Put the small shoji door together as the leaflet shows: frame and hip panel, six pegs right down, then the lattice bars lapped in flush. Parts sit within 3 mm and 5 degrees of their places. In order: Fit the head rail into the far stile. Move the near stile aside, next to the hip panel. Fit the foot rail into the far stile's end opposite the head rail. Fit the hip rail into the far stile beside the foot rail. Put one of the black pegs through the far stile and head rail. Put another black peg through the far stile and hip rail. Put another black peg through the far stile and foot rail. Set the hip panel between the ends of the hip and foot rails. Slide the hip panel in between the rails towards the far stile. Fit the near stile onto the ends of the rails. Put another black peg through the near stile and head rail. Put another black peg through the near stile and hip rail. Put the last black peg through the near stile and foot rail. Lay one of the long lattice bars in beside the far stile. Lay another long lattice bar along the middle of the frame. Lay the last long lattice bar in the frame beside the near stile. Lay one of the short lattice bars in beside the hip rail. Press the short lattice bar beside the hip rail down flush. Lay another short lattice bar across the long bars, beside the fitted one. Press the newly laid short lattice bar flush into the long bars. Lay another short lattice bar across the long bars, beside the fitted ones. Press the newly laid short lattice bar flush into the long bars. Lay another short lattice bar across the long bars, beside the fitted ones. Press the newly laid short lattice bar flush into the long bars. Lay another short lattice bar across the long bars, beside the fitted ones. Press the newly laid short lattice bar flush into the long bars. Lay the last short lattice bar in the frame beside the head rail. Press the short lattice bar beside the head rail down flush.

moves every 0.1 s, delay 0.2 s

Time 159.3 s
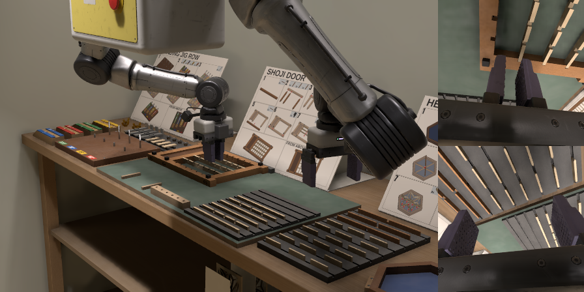C517 R561620571500600500407500464094e565575490 L502638666500600500581500559017e426579687

L524500448
L523501448
L523503448
L522505450
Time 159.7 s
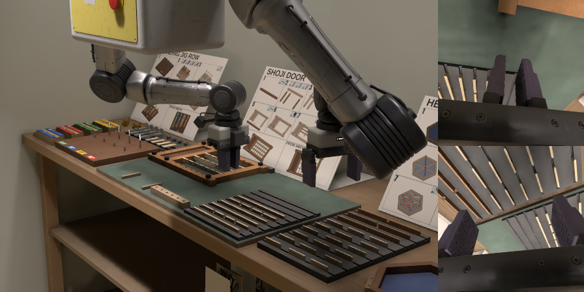C517 R561620571500600500407500464094e565575490 L512638644500600500581500559017e439589676

L521507452
L521509453
L519509457
L514507467
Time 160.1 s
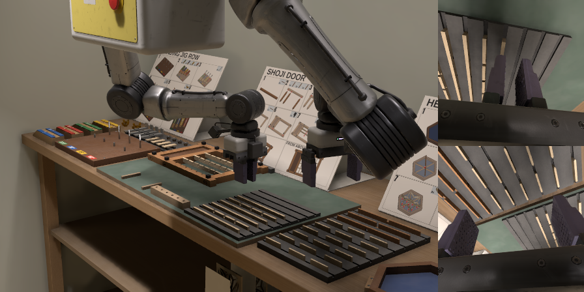C517 R561620571500600500407500464094e565575490 L521640624500600500581500559017e451595662

L508505480
L503503492
L501500498
hold
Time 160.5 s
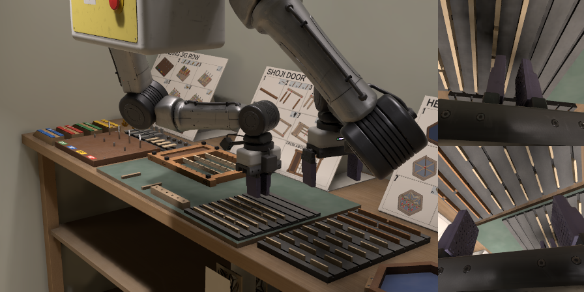C517 R561620571500600500407500464094e565575490 L526643611500600500581500559017e457598655

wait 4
L499500501
hold
hold
hold
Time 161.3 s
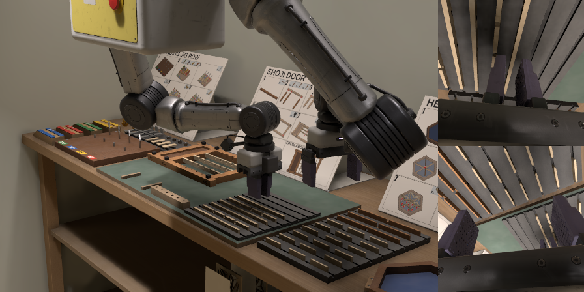C517 R561620571500600500407500464094e565575490 L526643612500600500581500559017e457597655

L502508500
L503515501
L502517501
L501514501
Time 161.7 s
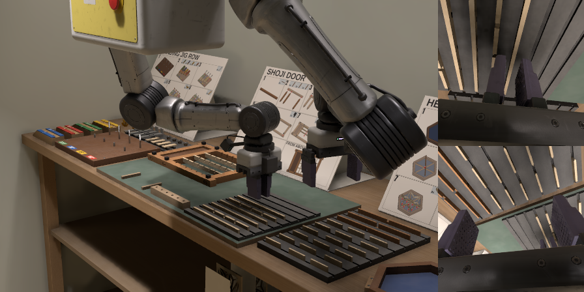C517 R561620571500600500407500464094e565575490 L526645612500600500581500559017e457598655

L500509501
L500503500
hold
L500499500500500500483
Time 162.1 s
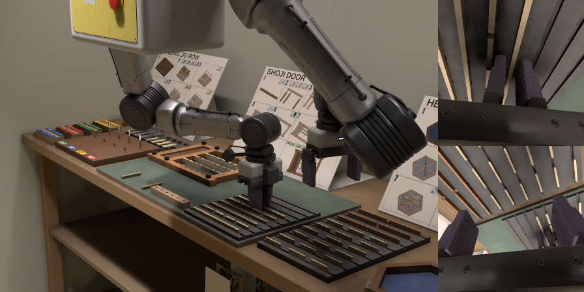C517 R561620571500600500407500464094e565575490 L527650612500600500581500559017e457598654

hold
hold
hold
hold
hold
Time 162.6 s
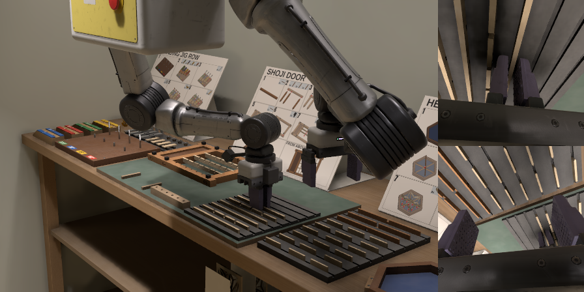C517 R561620571500600500407500464094e565575490 L527650612500600500581500559005e457598654

hold
L500496500
L500490500
L500482502500499500500
L498478506500497501500
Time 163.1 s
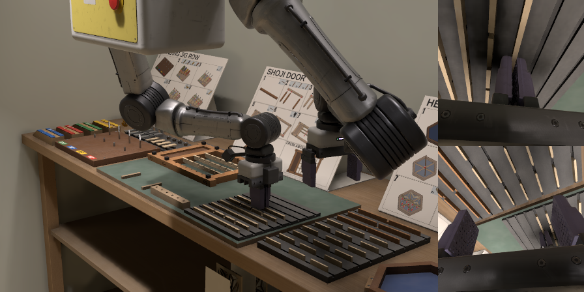C517 R561620571500600500407500464094e565575490 L527649612500600500581500559004e457598654

L493480516499492501500
R499501501500500500460 L488486527499487502500
R493504506500498500460 L484491537498483503500
R485508513500496500460 L484493541498481503500
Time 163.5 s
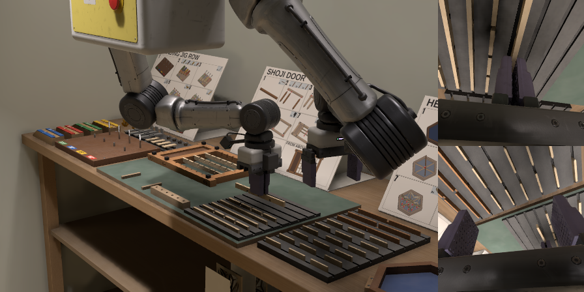C517 R561620571500600500407500464094e565575490 L525640617500600499576501565004e453597659

R474513523500494500500 L483493543498481502500
R464518531500492500500 L482494543498480502500
R459520536500491500460 L482495543497480502500
R458521536500491500460 L483497543497480502500
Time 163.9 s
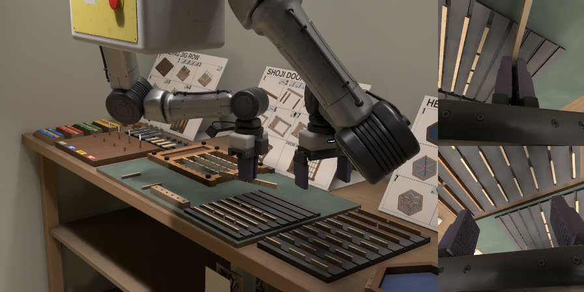C517 R553625578500600500409500458082e561583499 L518637633497600495556506583004e442594666

R459520535500491500460 L484499543497480502500
R461521533500491500460 L483500542497480502500
R470522527501492500463 L483500542497481501500
R479523518501495500500 L483500542497481501500
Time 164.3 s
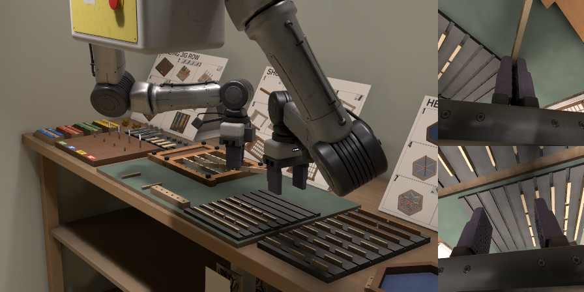C517 R536633592500600499416500446046e553592515 L511636651496599490529511595004e431591672

R490520508 L484501542497480501500
R497515502500499500500 L484501542497480501500
L484501542497480500500
R500502500 L484501542497480500500e483493504
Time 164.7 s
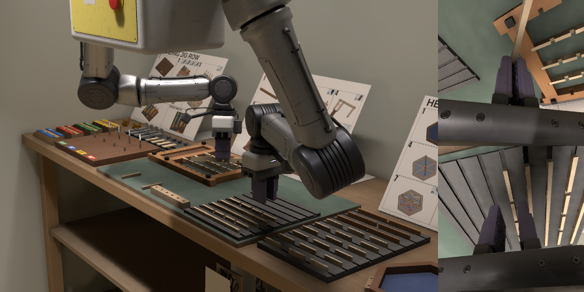C517 R528642599500600500419500441013e549595520 L504636669498599484501516599004e422587676

R500500500 L484504543497480500500
L484506543497481499500
L484507543498480499500
L484508542498480499500
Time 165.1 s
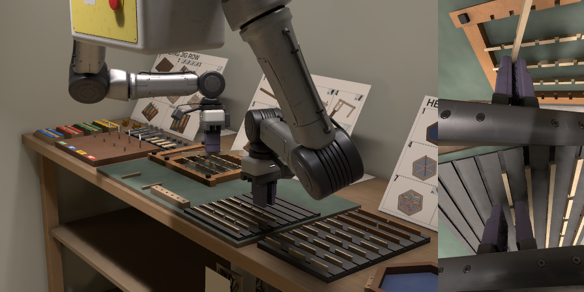C517 R528643599500600500419500441013e549595520 L497637687503598480473520594004e416584678

L485509540497481499500
L486510536497484499500
L491509524499489499500
L496507512500494500500
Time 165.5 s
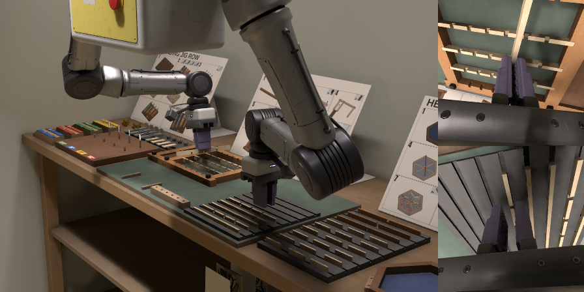C517 R528643599500600500419500441013e549595520 L491641704511597477449525582004e413582679

L499505503
L500502501
hold
hold
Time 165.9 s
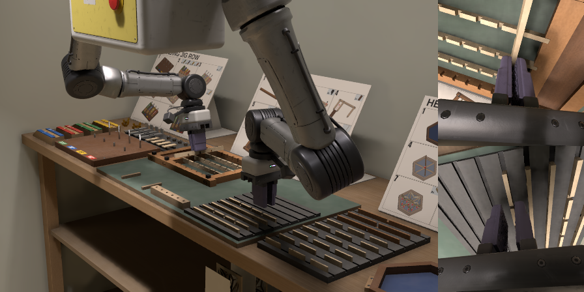C517 R528643599500600500419500441013e549595520 L489644709513597478442526578004e414582679

R500508499 L500503500500499500500
R501515499 L500506499500499501500
R500517499 L500507499
R500514500500500500487 L500504500
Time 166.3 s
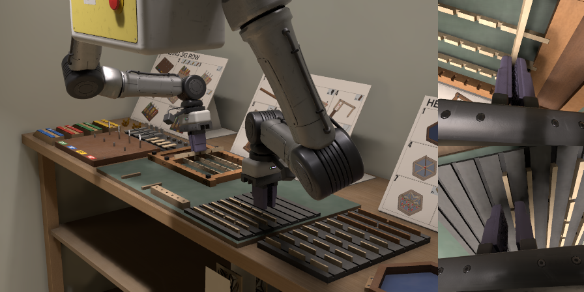C517 R528646599500600500419500441013e549595520 L489645709513597478442525577004e414582679

R500508500 L500502501500499500500
L499502501
L499502501500498500500
L499501501
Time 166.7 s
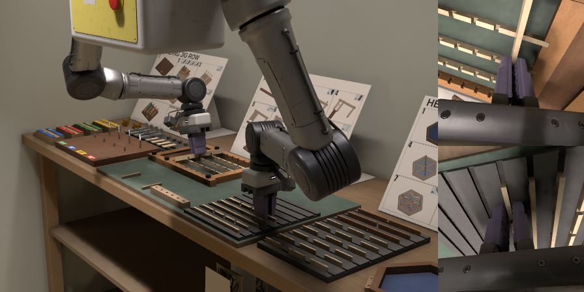C517 R529650599500600500419500441005e548596520 L489646709513597478441525577004e414583678

L502500502500499500500
L504500504
L504501503501500498500
L502502503502500497500
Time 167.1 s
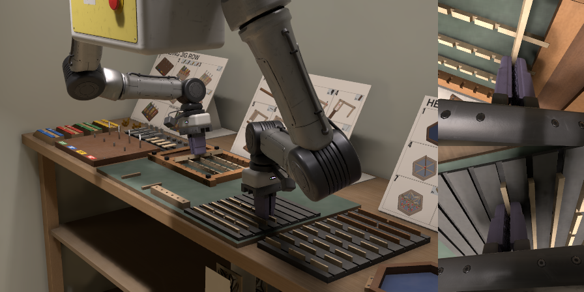C517 R528650598500600500419500441004e548596520 L489646710513597478440525576004e415583678

L501502502502501498500
L501501503502502500500
L501501502507501504500
L501501500512500509500
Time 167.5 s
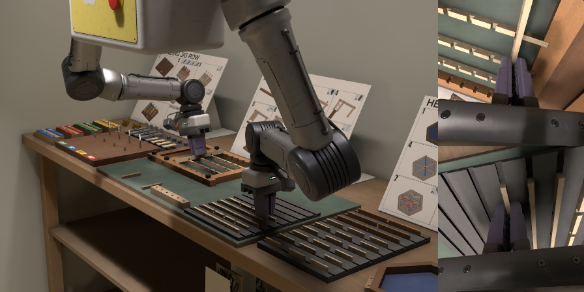C517 R528650599500600500419500441004e548596520 L489647710515597480442525578004e414583678

L502502500515500511500
R500500500 L502502500514501509500
L502503500508501505500
L501503500
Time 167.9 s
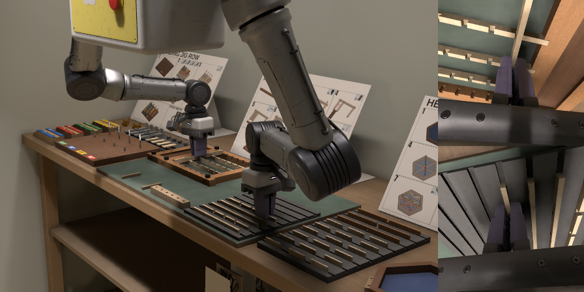C517 R528650598500600500419500441004e548596520 L489648710502600498441503581004e415583678

L499502500
L498502499
L498502498
L500503497
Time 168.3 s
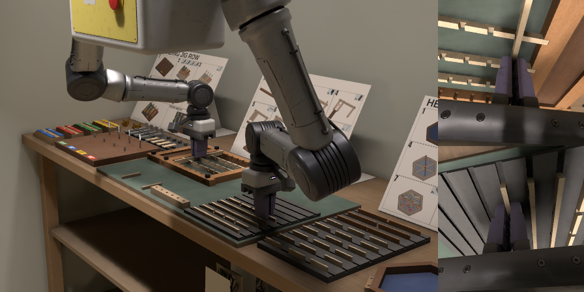C517 R529650599500600500419500441004e548596520 L489648710500600500441500581004e416583678

L502503498
L504502499
L503502500500500500500
L502502500
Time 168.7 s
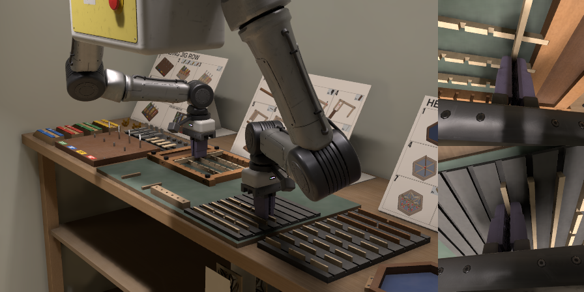C517 R528650599500600500419500441004e548596520 L489648710500600500441500581004e416583678

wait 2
L499502500
L497502499
L498502498
L500502496
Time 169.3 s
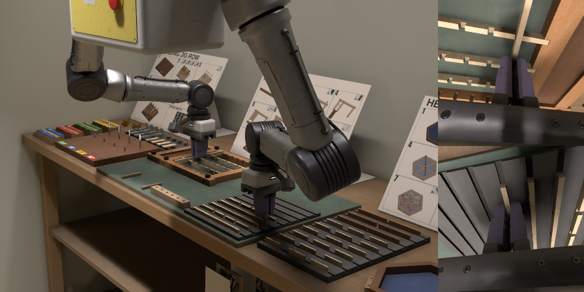C517 R529650599500600500419500441004e548596520 L489648710500600500441500581004e416583678

L503503498
L505502500
L503502503
L501502504
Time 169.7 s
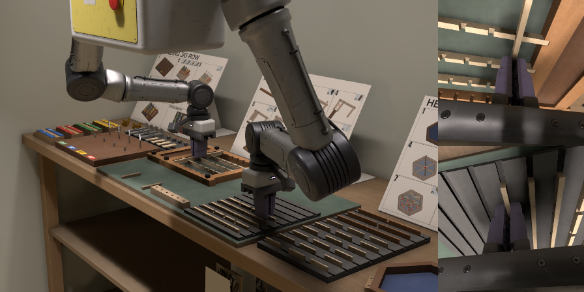C517 R528650599500600500419500441004e548596520 L489648710499600501441499581004e416584678

L501502503
L501502501
hold
hold
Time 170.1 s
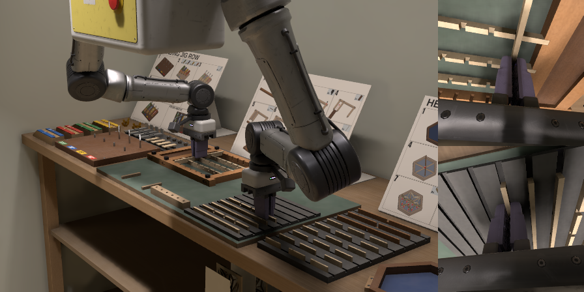C517 R528650599500600500419500441004e548596520 L489648710499600500442500581004e416583678

L501502502
L501502503
L503502502
L504502500
L502502498
L499502496
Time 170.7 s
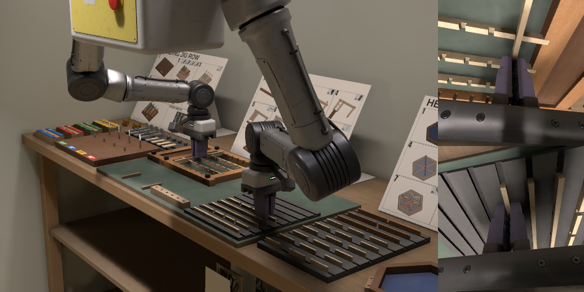C517 R528650599500600500419500441004e548596520 L489648710499600500442499581004e417583678

L497502498
L496501501
L500500503
L504500502
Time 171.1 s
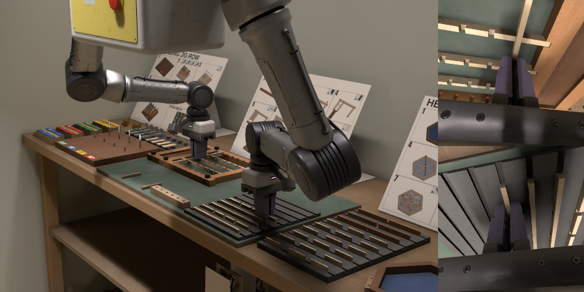C517 R529650598500600500419500441004e548596520 L488648709500600500441500581004e415583678

L504500501
hold
hold
R500495500 L502500500500500500510
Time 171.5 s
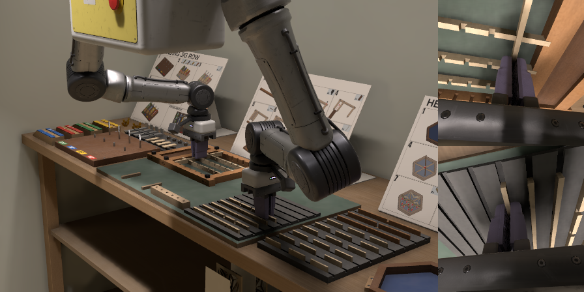C517 R528650599500600500419500441004e548596520 L489648710500600500441500581004e416584678

R500488500 L501499500500500500509
R500478500 L501495500
R501472501 L500492499500500499500
R501471501 L502493496
R501475500 L503498493
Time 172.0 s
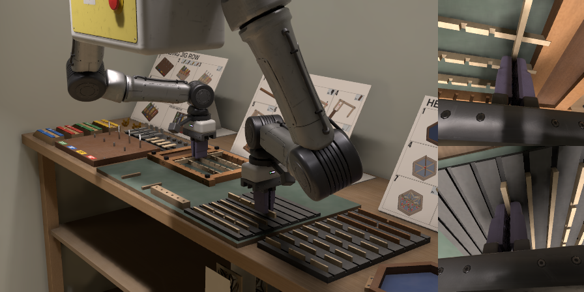C517 R528644598500600500419500441004e549595520 L489647710500600500441500581006e416583678

R501485499 L505504494
L503507498
L502507501
L501506501
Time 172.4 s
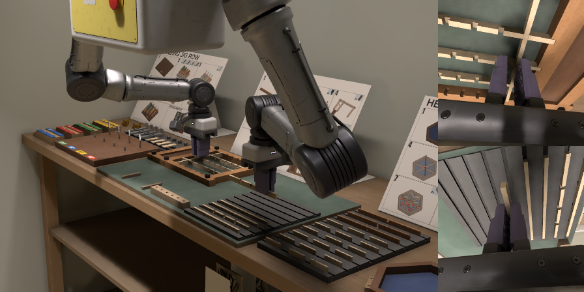C517 R529635598500600500419500441004e551594520 L491647708500600500441500581013e416584677

hold
R500500500
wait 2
R499499502499503503500
R498498504497505505500
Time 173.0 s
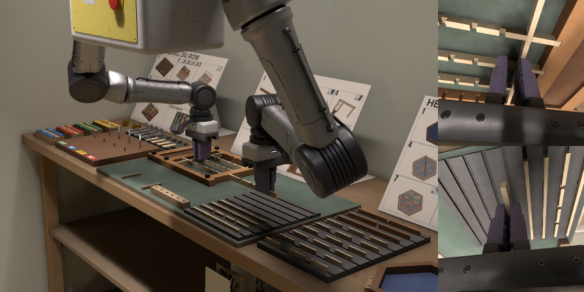C517 R529635599500600500419500441004e551594520 L491648708500600500441500581013e417584677

R496496507495508509500
R495494509494511511500
R495493510493513513500
R495493511493513513500
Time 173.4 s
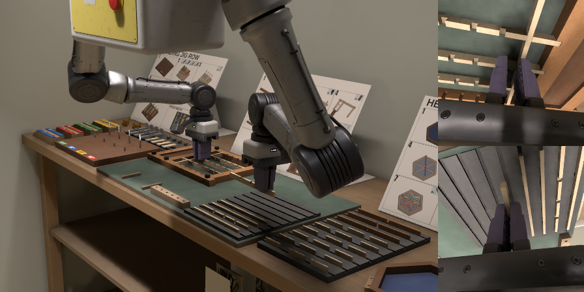C517 R527634601491599495415489449004e548596524 L491648708500600500441500581013e417584677

R495494511494513514500e500500514
R494494511495512514500e511495512
R495493512496512514500e513494511
R495492512496513514500e503498509
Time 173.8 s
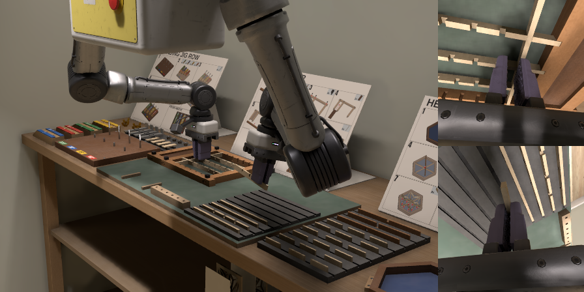C517 R525631605470595490411468467004e548596530 L491648708500600500441500581013e417584677

R495492512496513515500
R494492513497513515500
R494493513498513515500
R494493513499513515500 L500501500
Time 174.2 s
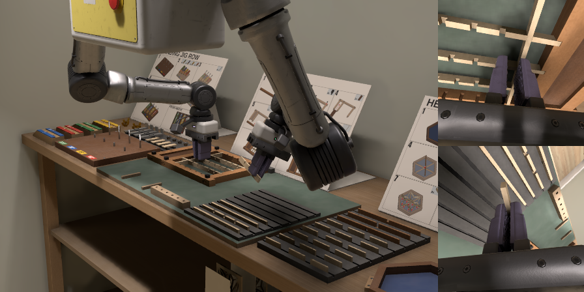C517 R523628610449586492415449485004e547596533 L491648708500600500441500581013e417584677

R495493513500513515500 L500497500
R495492513500513515500 L500491499
R495492513501513515500 L501483495497500498500
R495491514502512515500 L502478489493500496521
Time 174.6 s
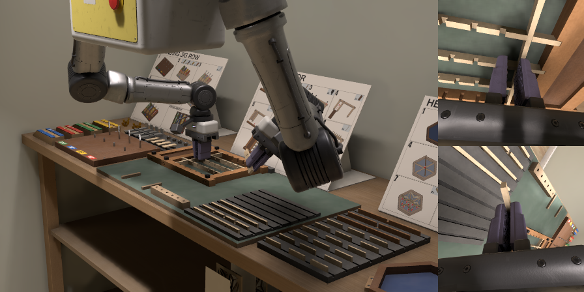C517 R520625616431573502427431501004e542598534 L491648708500600500441500581013e417584677

R495492514503512515500 L504478481489500492500
R496492514503513514500 L506480474486500489500
R496492514503513514500 L507481469484500488500
R496492515504513514500 L507480469483500488500
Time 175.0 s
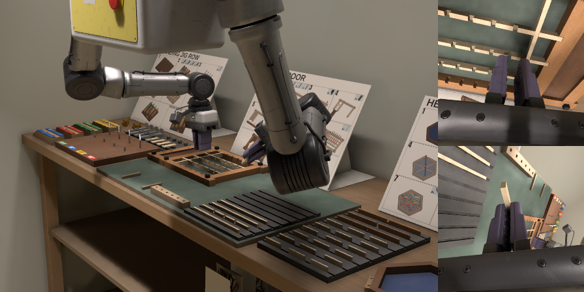C517 R519621622419556517445417511004e536600534 L492639702508599489442514580013e412583677

R497492515505513514500 L507479470483500488500e491505487
R497491514506513514500 L507480470483500488500
R497491514506513514500 L507480469483500488500
R497491514507513514500 L507479470483500488500
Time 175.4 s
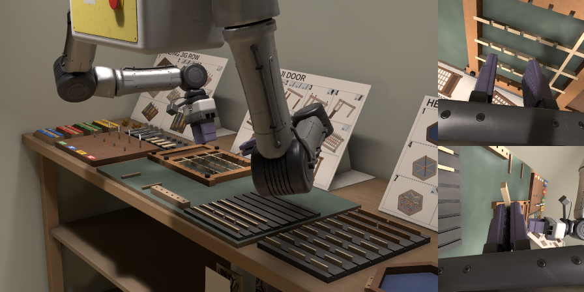C517 R517618628414537536465407514004e528602534 L495630689525591466447542573034e408584672

R497491515508513513500 L506479470484500488500
R498492514508513512500 L506479470484500488500
R498492514508513512500 L506479470483501488500
R498491514509513512500 L506478471483501488500
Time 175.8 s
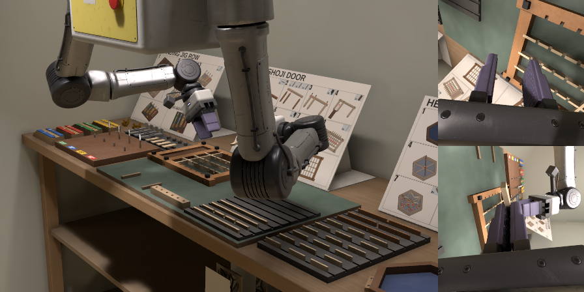C517 R516614634417516554486401508004e519604535 L498622677540575447456566561034e405587666

R498491514510513511500 L506478471483500488500
R499491513511513511500 L506478471483500488500
R499491513511513510500 L506477471483500488500e502511475
R499491513510512510500 L505478473484500489500
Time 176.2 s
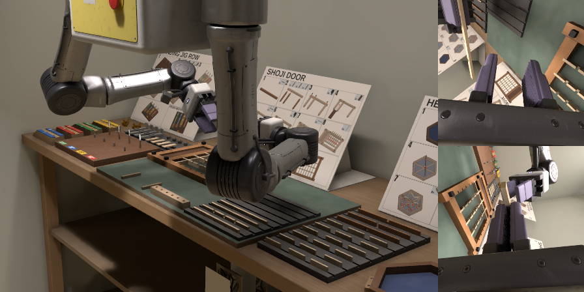C517 R515611640428494569503400496004e507604537 L500612664550552431470585542034e404590658

R499493510508510508500 L504483478487500491500
R500495507506507505500 L503488485491500493500
L502494492
R500499501501501501500 L501498497
